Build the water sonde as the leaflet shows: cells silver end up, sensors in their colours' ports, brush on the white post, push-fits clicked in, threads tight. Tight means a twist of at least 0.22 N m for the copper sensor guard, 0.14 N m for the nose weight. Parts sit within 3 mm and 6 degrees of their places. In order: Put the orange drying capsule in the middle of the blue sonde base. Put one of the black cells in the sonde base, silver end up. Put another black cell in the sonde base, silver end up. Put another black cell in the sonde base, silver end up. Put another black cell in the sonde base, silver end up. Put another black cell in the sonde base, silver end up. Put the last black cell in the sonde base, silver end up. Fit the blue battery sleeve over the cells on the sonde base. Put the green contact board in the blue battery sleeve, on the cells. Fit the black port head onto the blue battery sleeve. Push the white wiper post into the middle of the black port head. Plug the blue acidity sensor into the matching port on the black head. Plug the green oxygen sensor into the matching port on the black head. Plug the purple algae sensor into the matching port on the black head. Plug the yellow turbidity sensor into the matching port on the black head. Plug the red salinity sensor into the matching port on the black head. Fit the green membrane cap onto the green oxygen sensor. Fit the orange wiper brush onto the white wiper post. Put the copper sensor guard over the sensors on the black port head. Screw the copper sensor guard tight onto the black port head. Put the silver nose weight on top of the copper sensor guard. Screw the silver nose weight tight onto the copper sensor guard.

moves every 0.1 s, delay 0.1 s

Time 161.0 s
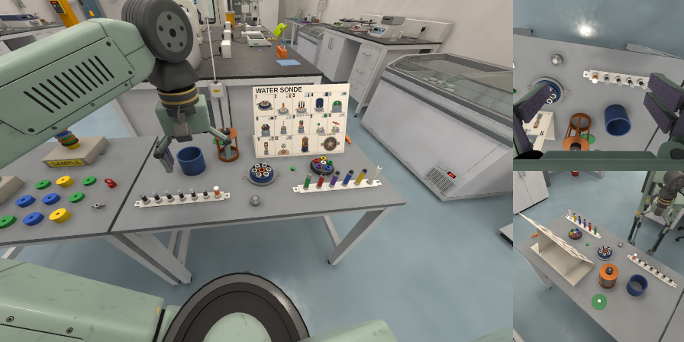C545 R467570325500600500403500476120e417537255

hold
R500497500
R500490500e500491500
R500482500e500482500
R500475500e500476500
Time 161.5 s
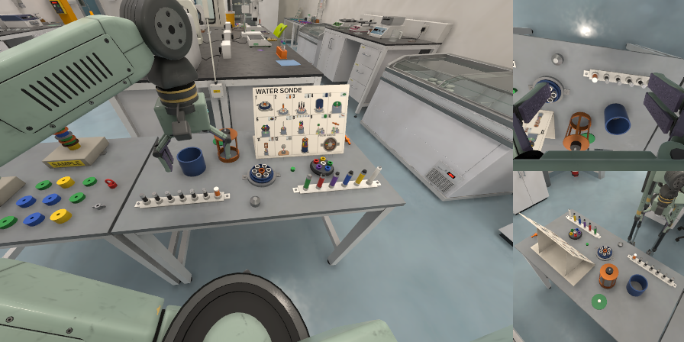C545 R467569325500600500403500476120e418538255

R500474500e501476501
R500475500e501477501
R500481500e500479500
R500490500e498485499
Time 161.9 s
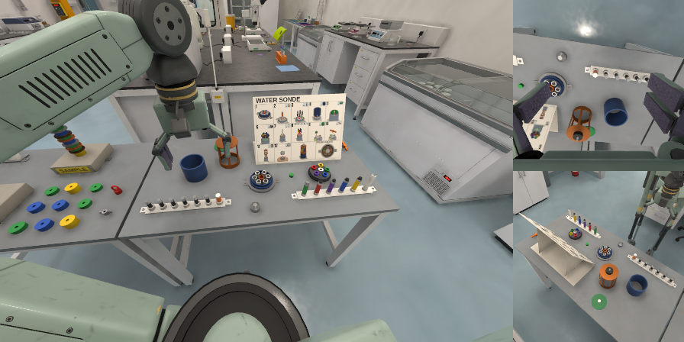C545 R467569325500600500403500476120e418537255

hold
hold
hold
hold
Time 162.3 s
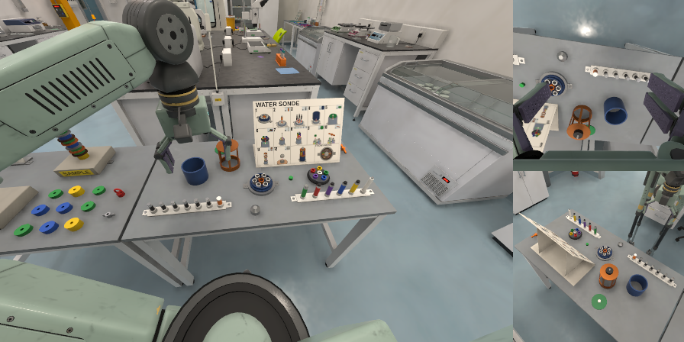C545 R467571325500600500403500476120e417537255

hold
B501498501
B503493503
B506486506
B509479510
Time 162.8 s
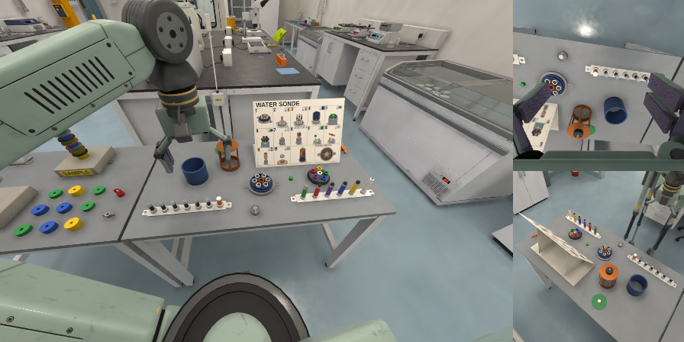C545 R467570325500600500403500476120e418537255

B512474513
B515469515
B516465517
B518460519
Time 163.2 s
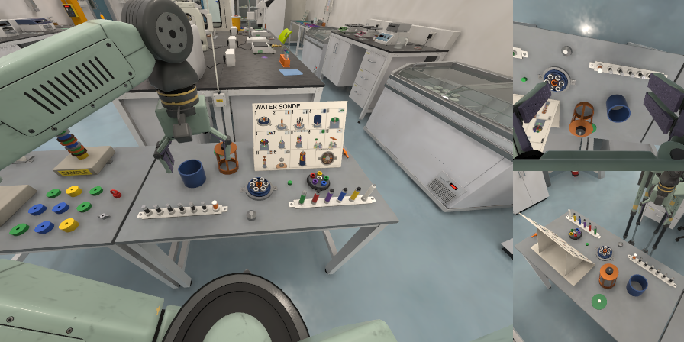C545 R467570325500600500403500476120e418537255

B519458520
B520456521
B520457521
B520458520
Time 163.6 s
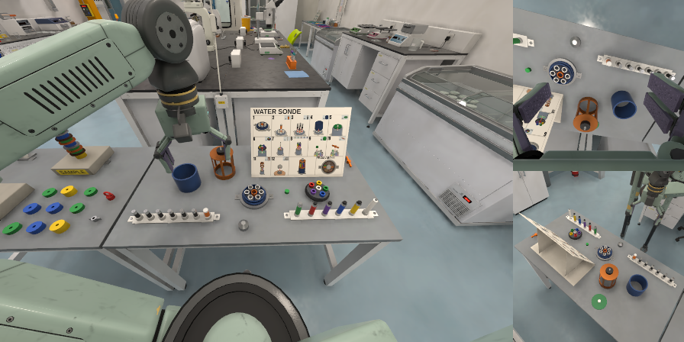C545 R467570325500600500403500476120e417537255

B518461519
B517463518
B515467516
B513471513
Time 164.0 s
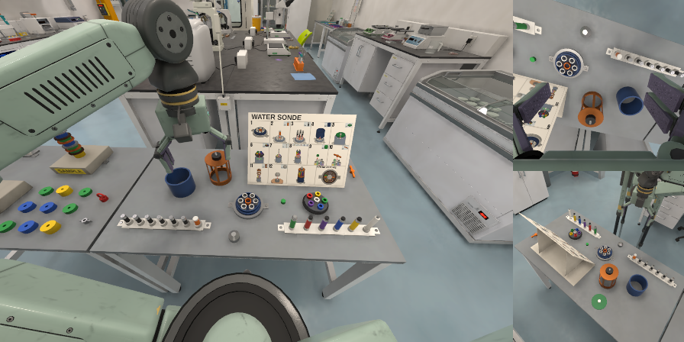C545 R467570325500600500403500476120e417537255

B510477511
B507483508
B504490505
hold
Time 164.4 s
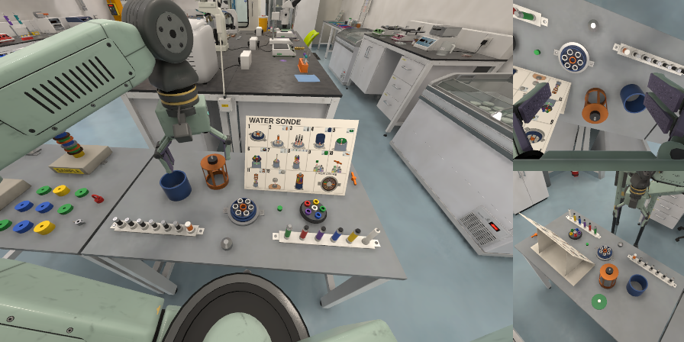C545 R467570325500600500403500476120e417537255

hold
hold
hold
hold
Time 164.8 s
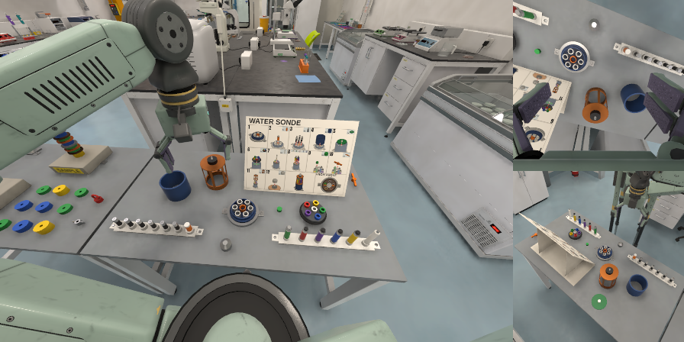C545 R467570325500600500403500476120e417537255

R497507499500496500500
R493514498500492500500
R490522497500488500500
R488526496500486500500
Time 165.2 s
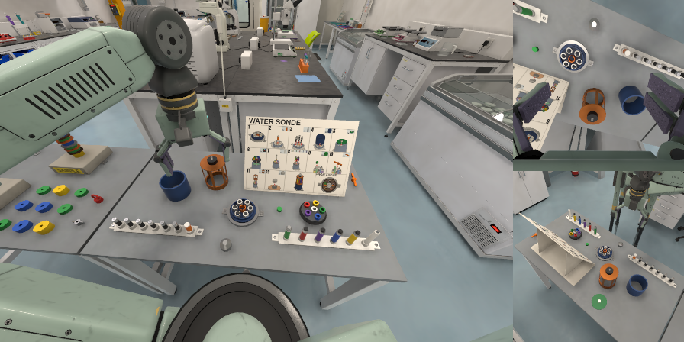C545 R465576324500600500406500467120e416539252

R487529495500485500500
R486529495500484500460e496507483
R486529495500484500460e497505483
R487529496500484500460e498504484
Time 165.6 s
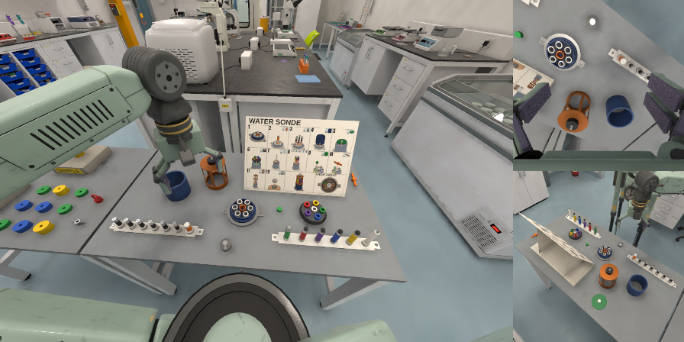C545 R459588322500600500416500446115e414542245

R486530496500484500460e497507485
R486529496500484500460
R487528496501484500460
R487530495500484500460
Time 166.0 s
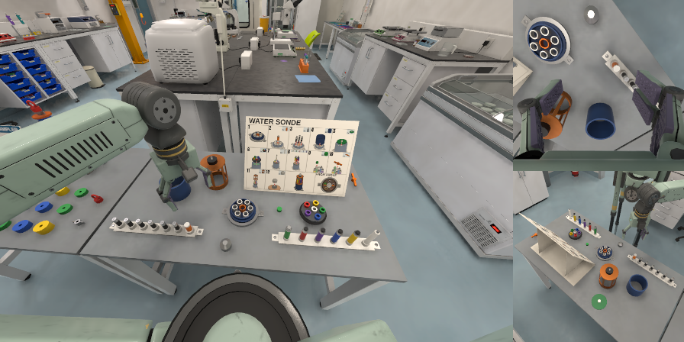C545 R454600320500600500430500428081e413545240

R487530495500484500460
R486529495500484501461
R486528495500484501500
R487528496500485500500
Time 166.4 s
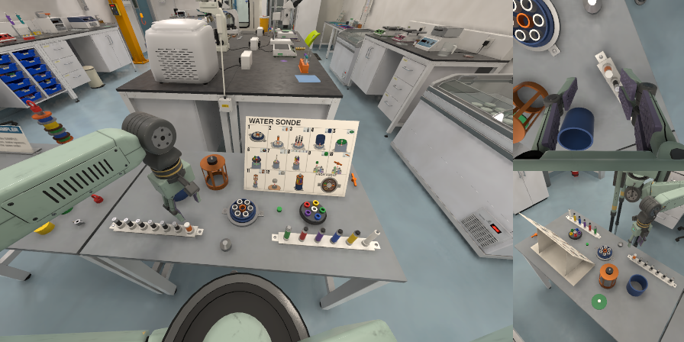C545 R448612318500600500449499414045e412549236

R487530496501485500500
R489530496501487500500
R492525497500491500500
R496517499500495500500
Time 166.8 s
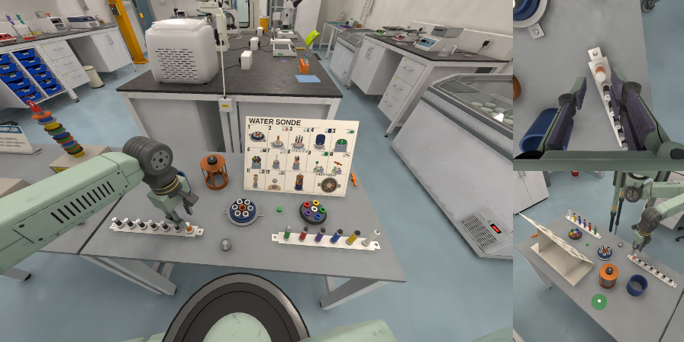C545 R444623317500600500464500407033e411553233

R498509500
hold
hold
hold
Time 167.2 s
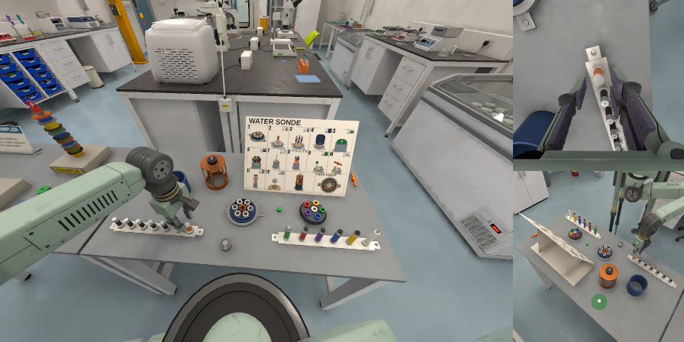C545 R443627317500600500467500406033e411554233

R500507500
R500514500
R500517500
R500515500
R500510500
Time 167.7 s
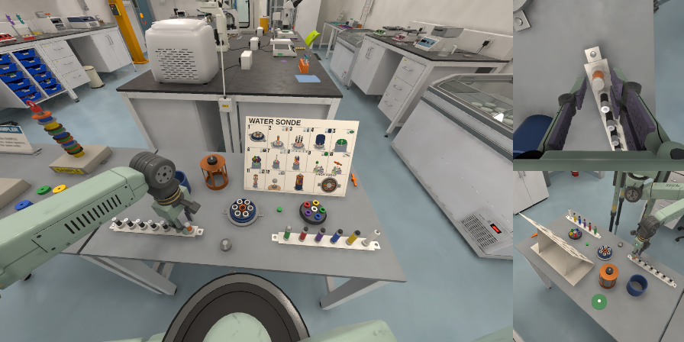C545 R443632317500600500467500406033e410557234

R500507500
hold
hold
hold
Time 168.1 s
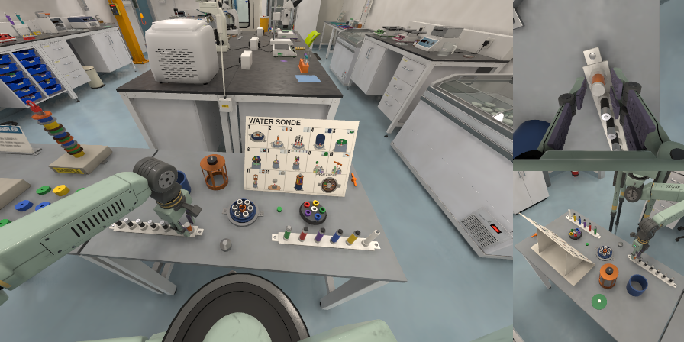C545 R443634317500600500466500406033e410557234

R500500500500500500467
hold
hold
hold
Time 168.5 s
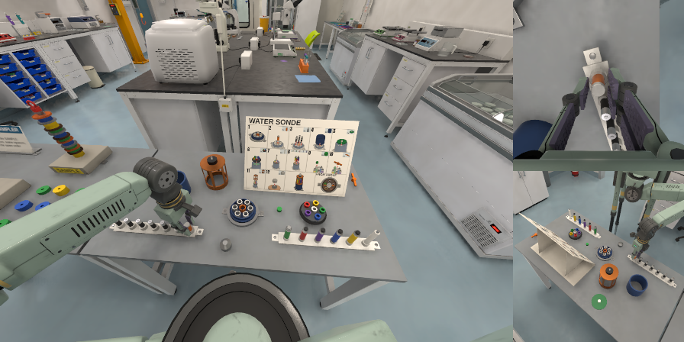C545 R443634317500600500466500406018e410557234

hold
hold
hold
hold
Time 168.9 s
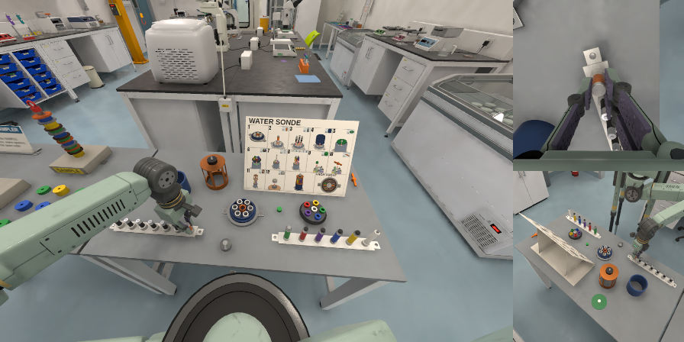C545 R443634317500600500467500406016e410557234

R500494500
R500485500
R503476501500499501500
R508471503500496500500
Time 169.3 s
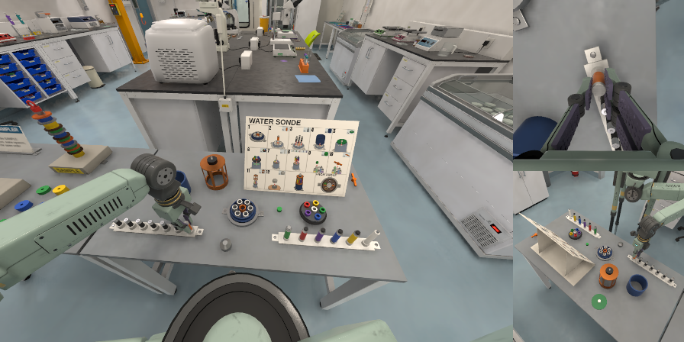C545 R443629317500600500467500406016e410555234

R518475508500491500500
R529486512499485500500e500493526
R537495516499482500500e497501536
R539499517500481500500
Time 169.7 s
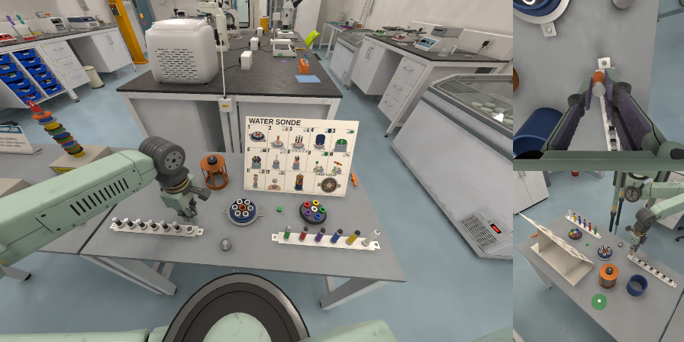C545 R454622321499600499485499401016e411551243

R539499517501481500500e501499538
R539499516501481499500e501507539
R538499516500481499500e504505540
R538499517500480499500
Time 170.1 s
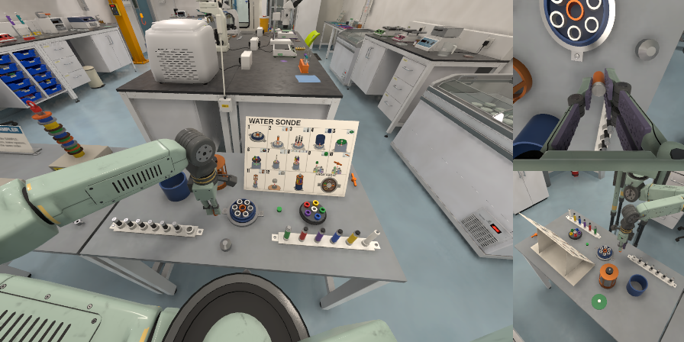C545 R470622328500600500512500401016e412552260

R539499517500480500500e511497542
R539499516501480500500e511505543
R533504514501484500500e510508537
R523510510501489499500
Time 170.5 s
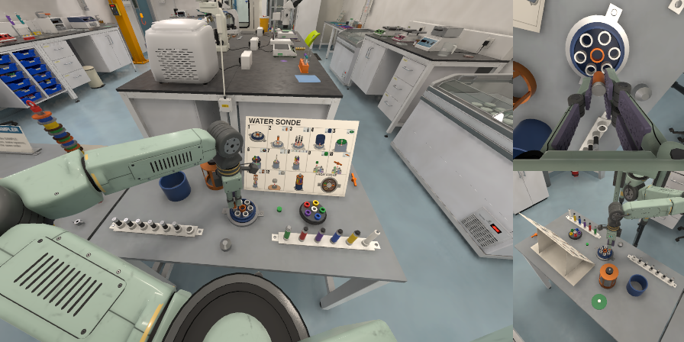C545 R485622335499600500538500407016e417552277

R512511505500494499500
R504505502500497500500
hold
hold
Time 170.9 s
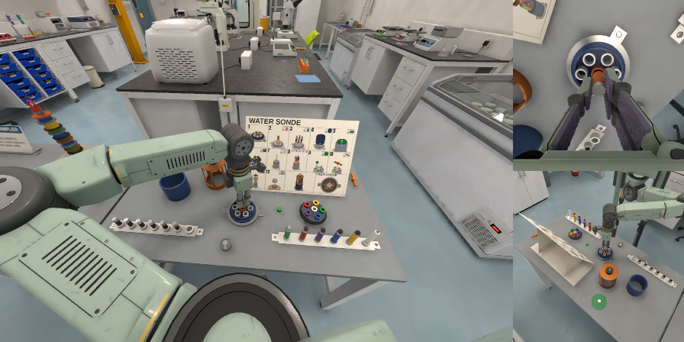C545 R488624336499600500543500410016e418552281

hold
hold
R499504500
R499507500
R500508500
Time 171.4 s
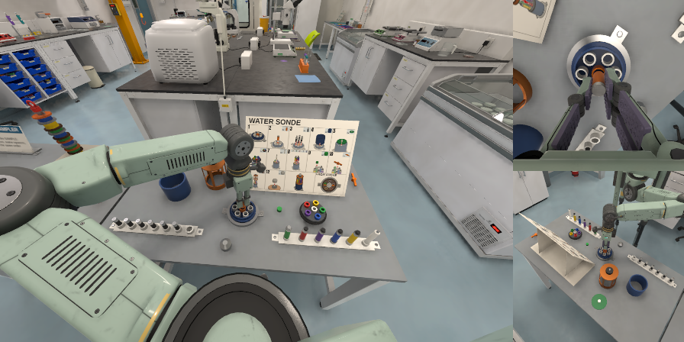C545 R488626336499600500543500410016e418553281

R500507500
R500508500
R500509500
R500509500
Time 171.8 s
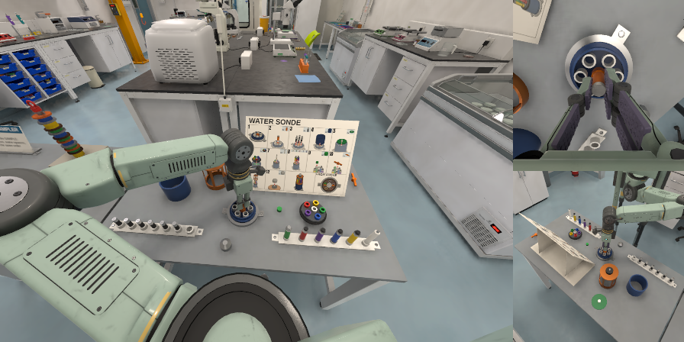C545 R488629336499600500543500410016e418555281

R500506500
R500503500
hold
hold
R500501500500500500510
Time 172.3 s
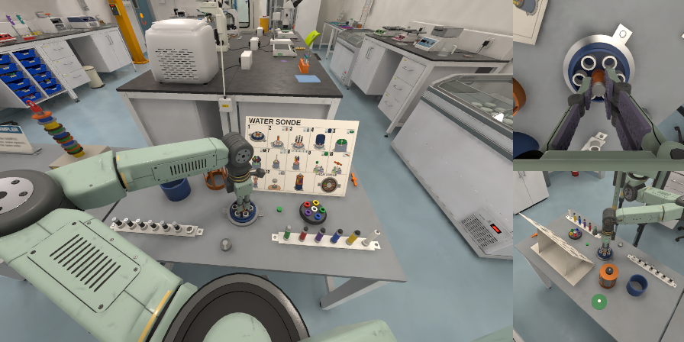C545 R488631336499600500543500410016e418555282

R500501500500500500508
hold
hold
R500495500
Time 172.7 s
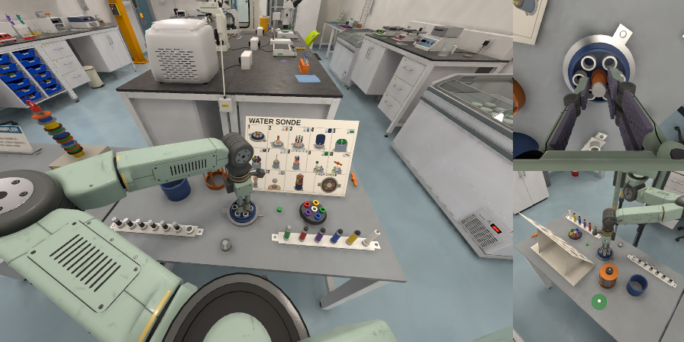C545 R488631336499600500543500410024e418555282

R500486500
R498476499
R494470498
R484474495
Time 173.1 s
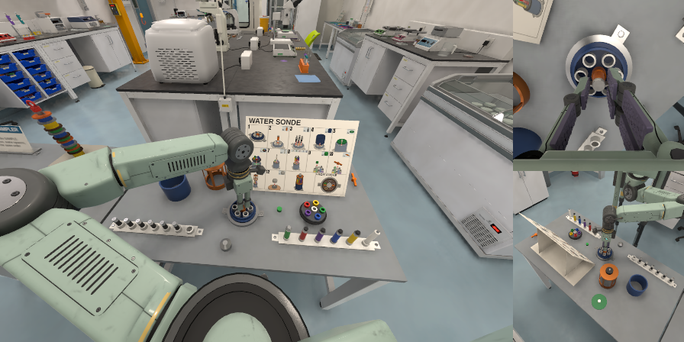C545 R487623336499600500543500410024e418552279

R469487490
R457499486
R451503484
R449503483499500500503
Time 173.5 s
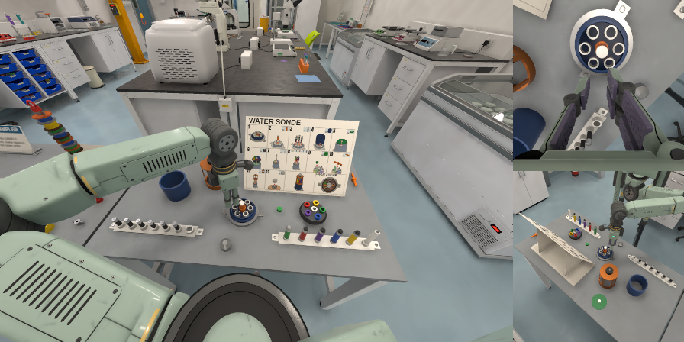C545 R472620331500600500543500410024e412553263

R448503482
R448503483500500500500
R449503483
R450504483
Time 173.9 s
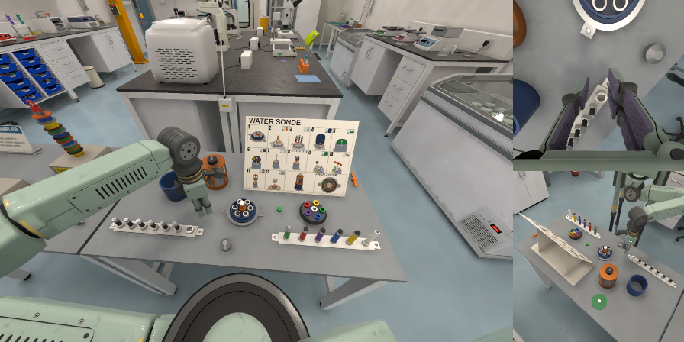C545 R450621324500600500543500410027e409557243

R452504484
R459507487
R473512491
R488512495
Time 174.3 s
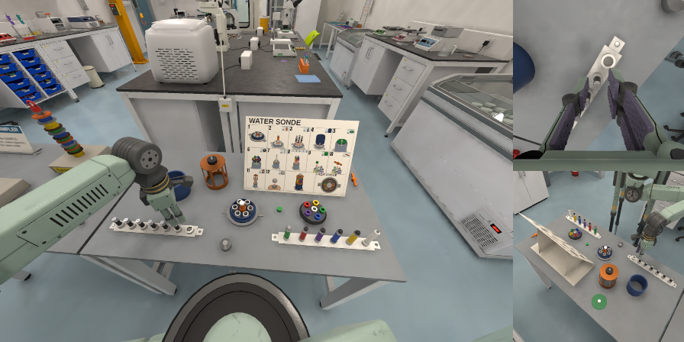C545 R434623319501600500543500410027e409561231

R496506499
hold
hold
hold
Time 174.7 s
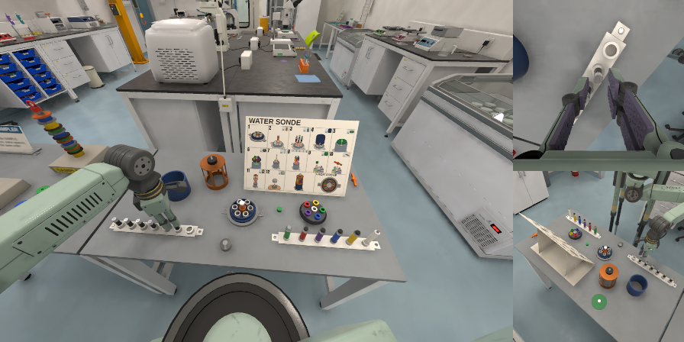C545 R433625318500600500543500410027e409562230

R501505501
R501510501
R501511501
R500510500
R500507500
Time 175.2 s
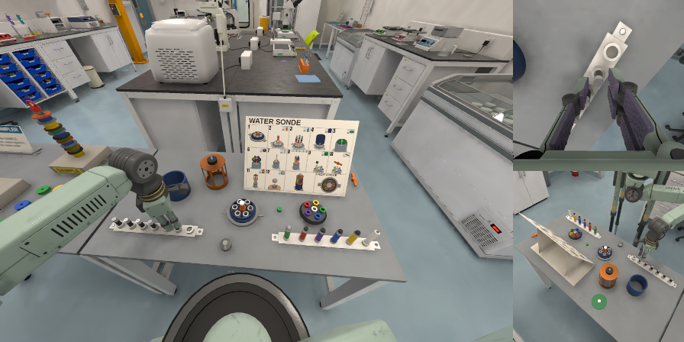C545 R433630318500600500543500410027e409564231

R500504500
hold
hold
R500500500500500500473
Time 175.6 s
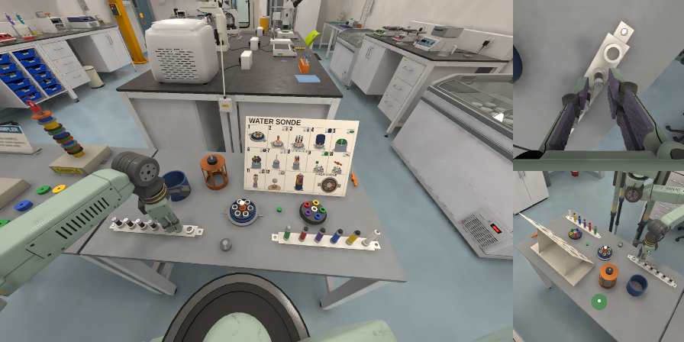C545 R433631318500600500543500410027e409564231

hold
hold
hold
hold
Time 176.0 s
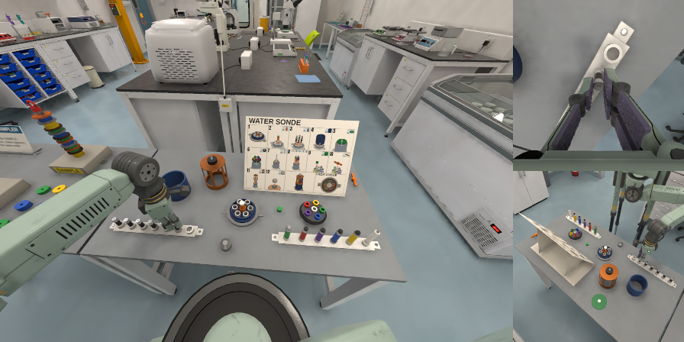C545 R433631318500600500543500410013e409564231

hold
hold
hold
R500499500
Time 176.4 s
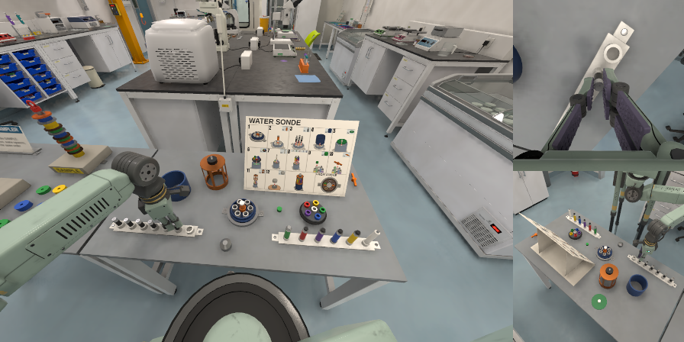C545 R433631318500600500543500410012e409564231

R500491500
R500481500
R504473502
R510471505
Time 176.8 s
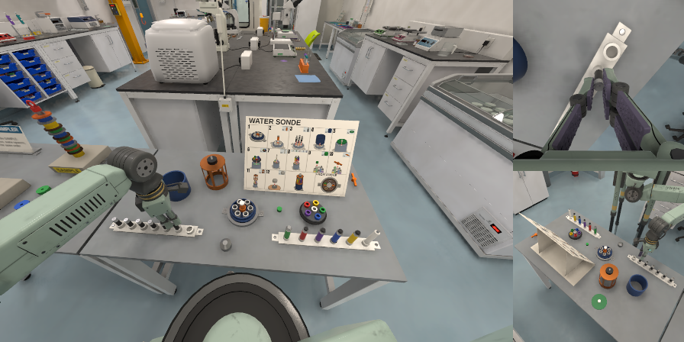C545 R434622319500600500543500410012e409561231

R523480511
R536490517
R544497521
R548499523
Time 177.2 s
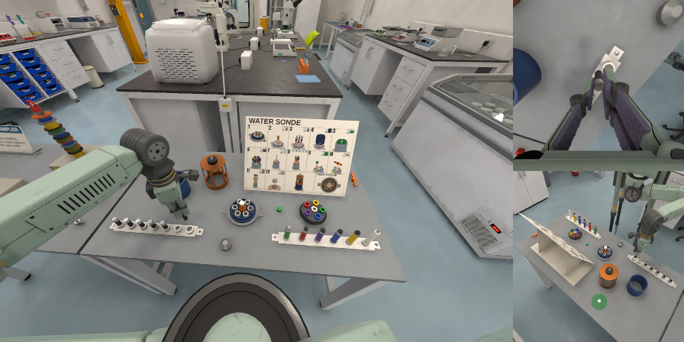C545 R449618326499600500543500410012e409556242

R548500523
R549499523
R549498523
R548499523
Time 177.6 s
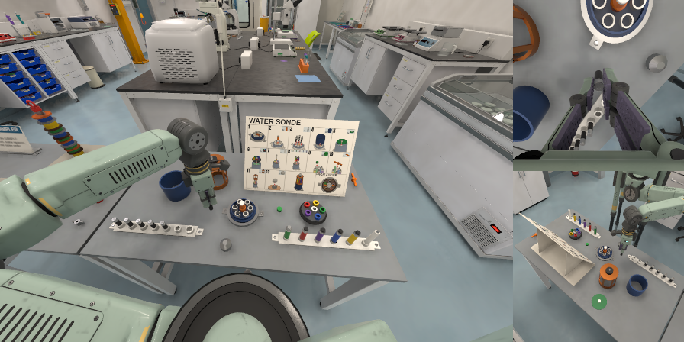C545 R469618335499600499543500410012e412552263

R546500522
R543501520
R531506515
R516510508
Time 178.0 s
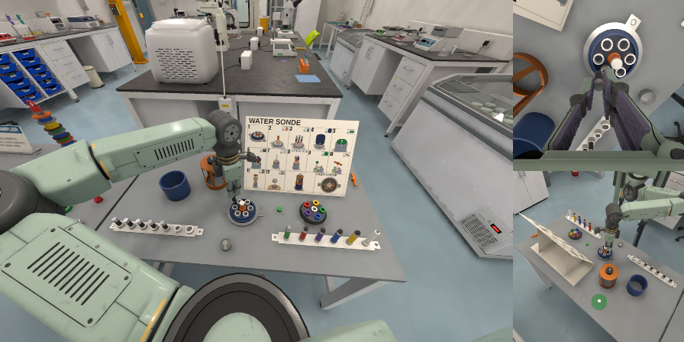C545 R484619342499600499543500410012e418550280

R506509503
hold
hold
hold
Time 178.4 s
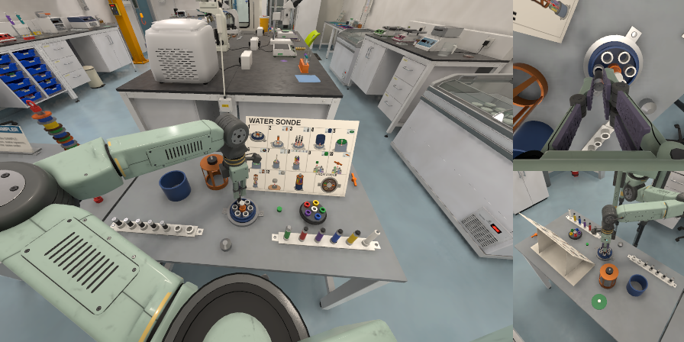C545 R485621343500600500543500410012e419552282

R501503500
R501506501
R501508501
R500507500
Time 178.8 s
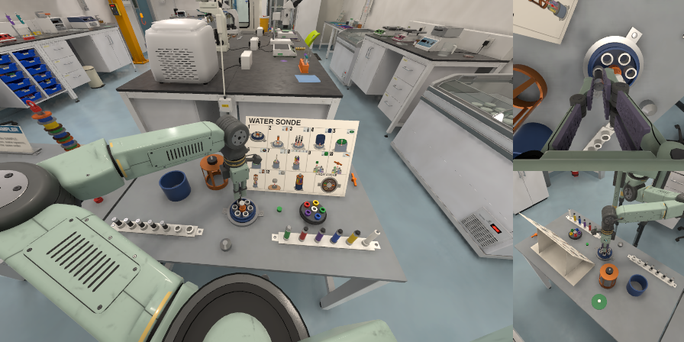C545 R485623343500600500543500410012e419552282

R500508500
R500510500
R500509500
R500506500
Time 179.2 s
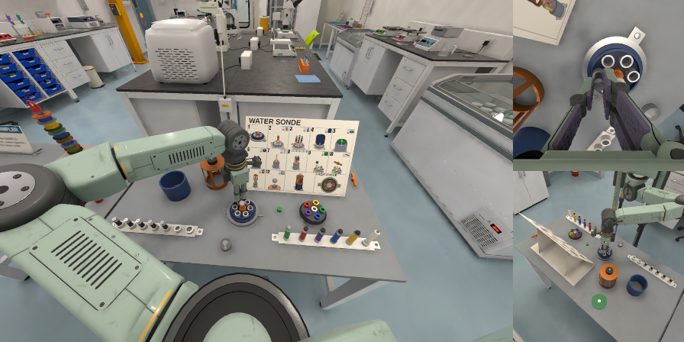C545 R485627343500600500543500410012e419554283

R500503500
hold
hold
R500501499500500500510
R500500499500500500504
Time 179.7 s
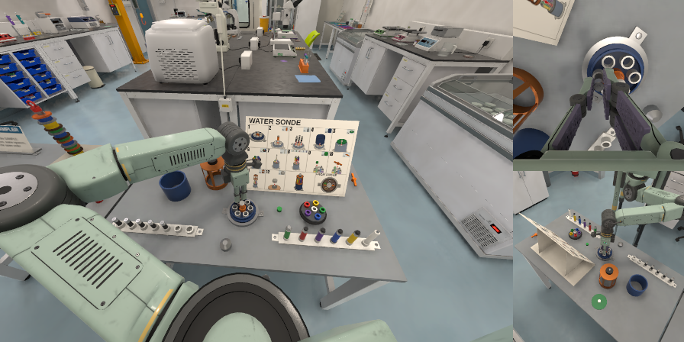C545 R485627343500600500543500410012e419554283

R500491499
R498481499500501500500
R488479495500503500500
R475485490500507500500
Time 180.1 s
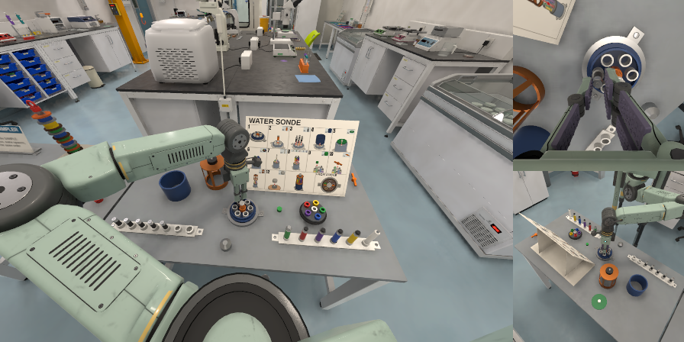C545 R485622342500600500542500409016e418552280

R460493485500511500500
R452499482499513500510
R447502480499514500500
R447503480500515500500
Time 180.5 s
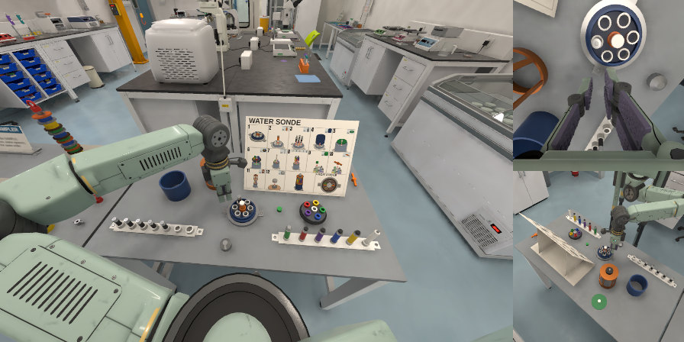C545 R466620335500600500525500403022e411555263

R446503480500515500500
R447503480500515500500
R447502480500515501500
R448502480500515501500
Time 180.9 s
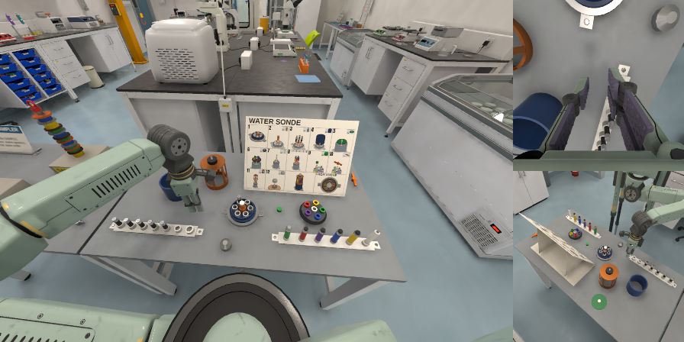C545 R443621327501600500504500400026e408561243

R448502480500514501500
R451504482499513501500
R466509487499510501500
R481513493500506501500
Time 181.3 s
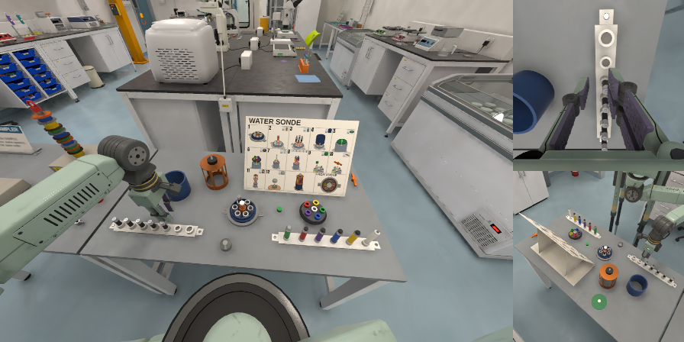C545 R424623320500600500485500401026e409565231

R492510497
hold
hold
hold
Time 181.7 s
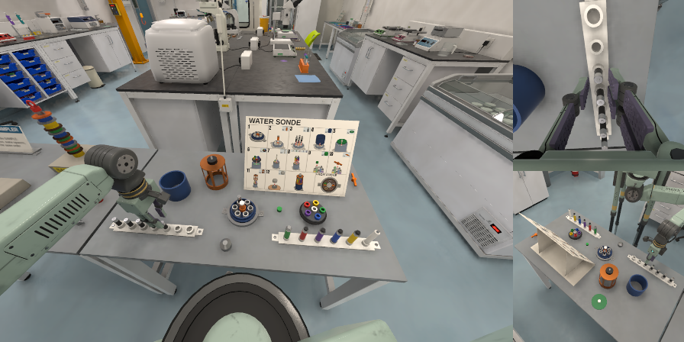C545 R422625319500600500483500401026e409567229

R500505501
R500509500
R501511500
R501510500
